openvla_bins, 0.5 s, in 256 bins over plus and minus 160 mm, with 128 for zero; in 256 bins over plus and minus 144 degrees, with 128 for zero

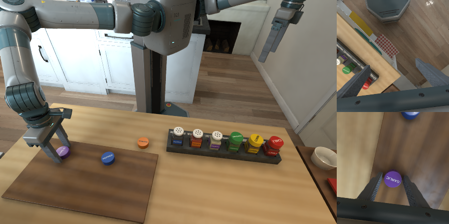R -401 150 638, -5 73 68, -2 68 -73, 60. L 408 -240 691, -5 73 68, 65 -49 57, 128. Base. Camera 593, 5 -73 -68

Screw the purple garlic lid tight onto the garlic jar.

128 128 128 128 128 128 12 128 128 128 128 128 128 255 128 128 128
